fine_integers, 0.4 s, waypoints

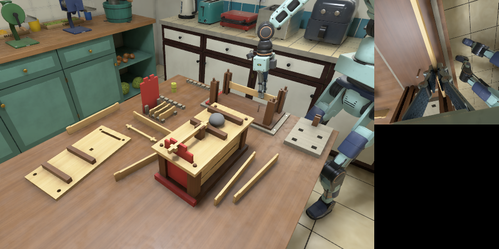R 490 -122 87, -7 13 -99, -86 -51 -1, 7. Base. Camera 1165 656 625, -29 -75 -60, -94 35 0
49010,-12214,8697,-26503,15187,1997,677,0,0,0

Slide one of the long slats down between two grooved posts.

49005,-12179,5207,-26496,15194,1936,0,2,-6,-2
